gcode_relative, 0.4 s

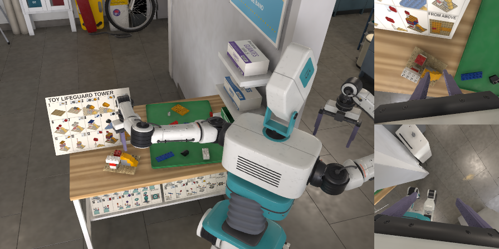R 330 -174 304, 0 0 -100, 0 -100 0, 128. L -30 661 96, -3 -6 -100, 90 -44 0, 43. Base. Camera -912 -221 1246, 65 41 -64, 54 -84 2

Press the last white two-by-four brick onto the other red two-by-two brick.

T2 G91 G1 X45.3 Y-28.5 Z-0.3 A1.6 B-0.8 C-28.2 S43.3
